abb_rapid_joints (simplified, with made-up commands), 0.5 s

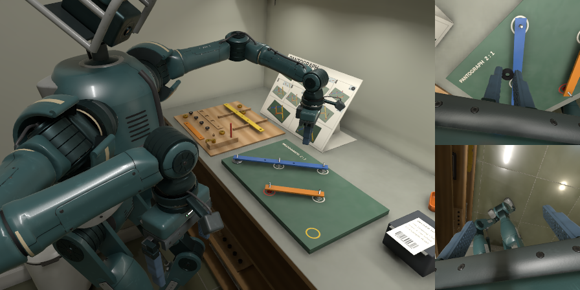R joints 127 81 -114 132 -77 96 -106, 311 -312 231, -1 0 -100, -38 -92 0, 110. L joints 99 46 -111 78 99 -78 16, 540 311 126, -1 0 -100, -24 -97 0, 19. Torso joints 393. Base. Camera 466 -663 676, -20 83 -52, 97 22 -3
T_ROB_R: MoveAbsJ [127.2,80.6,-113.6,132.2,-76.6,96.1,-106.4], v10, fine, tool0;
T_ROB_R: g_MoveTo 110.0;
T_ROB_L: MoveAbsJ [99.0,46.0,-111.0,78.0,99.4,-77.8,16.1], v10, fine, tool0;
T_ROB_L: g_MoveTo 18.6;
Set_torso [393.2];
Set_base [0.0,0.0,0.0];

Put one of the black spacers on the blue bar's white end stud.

T_ROB_R: MoveAbsJ [127.2,80.6,-113.6,132.2,-76.7,96.0,-106.4], v10, fine, tool0;
T_ROB_L: MoveAbsJ [90.1,31.2,-108.9,54.2,101.4,-74.9,5.6], v200, fine, tool0;
T_ROB_L: g_MoveTo 0.0;
Set_base [-0.1,-0.1,0.0];
